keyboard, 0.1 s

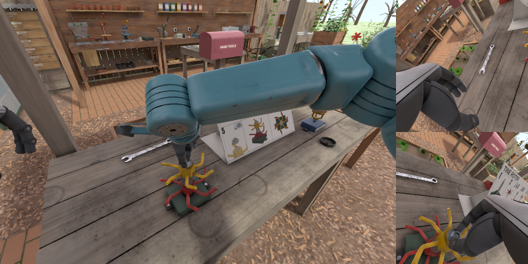R -30 300 311, 0 100 -1, 23 1 97, 9, tips 15 29 125, 16 62 125, 7 45 63. L -315 197 201, 0 100 0, 6 0 -100, 49, tips 15 -15 124, 21 -78 125, 4 -79 125. Base. Head -4 35. Camera 459, 0 57 82, 100 0 0

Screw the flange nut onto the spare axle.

R> q12 z2 thumb 1 -1 -1
